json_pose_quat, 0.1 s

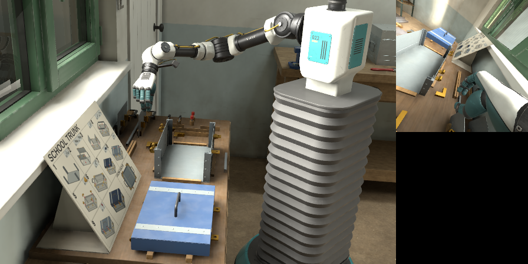R 470 -488 161, 11 15 -98, 83 54 17, 24, tips 15 27 124, 24 66 125, 7 67 125, -9 40 66, -21 39 60. Base. Camera 1515 857 765, -65 -66 -38, -72 69 4
{"arm": {"position": [0.470, -0.488, 0.161], "rotation": [0.011, 0.474, 0.876, 0.090], "gripper": 0.024, "thumb": [0.015, 0.027, 0.124], "index": [0.024, 0.066, 0.125], "middle": [0.007, 0.067, 0.125], "ring": [-0.009, 0.040, 0.066], "little": [-0.021, 0.039, 0.060]}, "base": [0.000, 0.000, 0.000]}

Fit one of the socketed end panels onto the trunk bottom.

{"arm": {"position": [0.469, -0.488, 0.162], "ring": [-0.009, 0.040, 0.065]}, "base": [0.000, 0.002, -0.089]}
